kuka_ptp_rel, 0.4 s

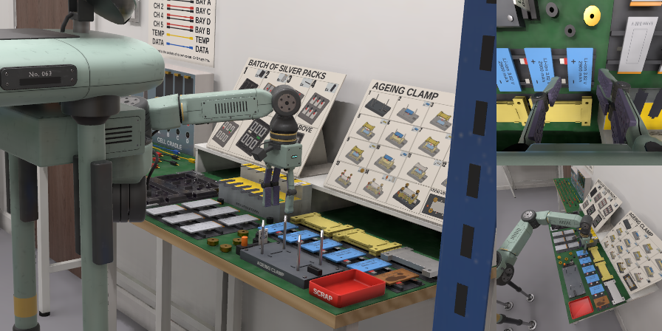R joints -60 101 82 94 78 97 147, 742 108 877, 0 0 -100, 4 100 0, 56. Torso joints 583. Base. Camera -547 -1298 1424, 63 74 -23, 77 -64 4

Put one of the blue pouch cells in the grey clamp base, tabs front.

PTP_REL {A1 -0.42, A2 -1.85, A3 1.86, A4 1.23, A5 1.93, A6 -1.84, A7 -0.26}
